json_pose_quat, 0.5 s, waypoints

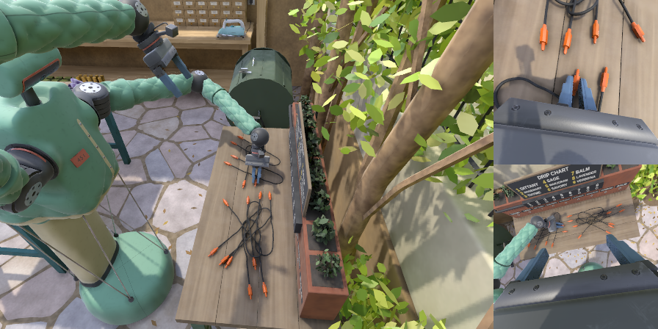R 555 35 1381, 50 0 -87, 1 -100 0, 110. L 777 184 816, -4 -59 -80, -100 7 0, 12. Base. Camera 817 -717 1761, -7 73 -68, 100 8 -1
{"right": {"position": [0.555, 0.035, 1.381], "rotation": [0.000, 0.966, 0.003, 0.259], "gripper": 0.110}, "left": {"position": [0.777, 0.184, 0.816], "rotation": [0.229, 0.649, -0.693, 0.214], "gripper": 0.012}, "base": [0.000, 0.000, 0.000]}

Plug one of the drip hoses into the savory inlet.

{"left": {"position": [0.786, 0.198, 0.859], "rotation": [0.213, 0.696, -0.647, 0.228], "gripper": 0.000}}
